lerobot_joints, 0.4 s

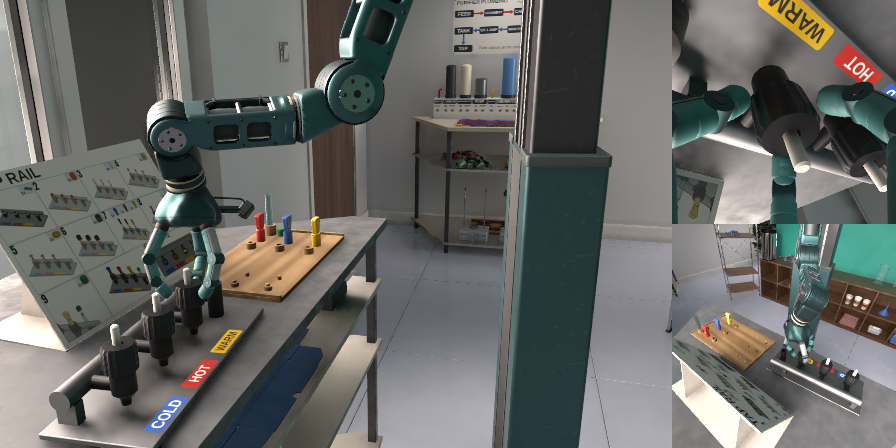R joints -25 14 75 -21 -97 -72, 422 162 96, -4 30 -95, -9 95 30, 51, tips 0 -34 153, 29 17 153, -29 17 152. Torso joints 824. Base. Camera 43 930 439, 18 -94 -29, -98 -18 -3
{"j1.pos": -25.1, "j2.pos": 14.4, "j3.pos": 74.8, "j4.pos": -21.3, "j5.pos": -96.9, "j6.pos": -71.7, "grip.pos": 34, "thumb_x.pos": 0.0, "thumb_y.pos": -33.8, "thumb_z.pos": 152.5, "index_x.pos": 28.9, "index_y.pos": 16.7, "index_z.pos": 152.8, "middle_x.pos": -29.1, "middle_y.pos": 16.8, "middle_z.pos": 152.4, "t1.pos": 824.2, "forward.pos": 0.0, "left.pos": 0.0, "turn_left.pos": 0.0}

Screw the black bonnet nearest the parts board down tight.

{"j1.pos": -25.3, "j2.pos": 14.2, "j3.pos": 75.0, "j4.pos": -22.3, "j5.pos": -84.2, "j6.pos": -102.1, "grip.pos": 28, "thumb_x.pos": 0.0, "thumb_y.pos": -28.9, "thumb_z.pos": 152.5, "index_x.pos": 23.9, "index_y.pos": 13.7, "index_z.pos": 152.8, "middle_x.pos": -25.1, "middle_y.pos": 14.8, "middle_z.pos": 152.4, "t1.pos": 824.2, "forward.pos": 0.0, "left.pos": 0.0, "turn_left.pos": 0.0}
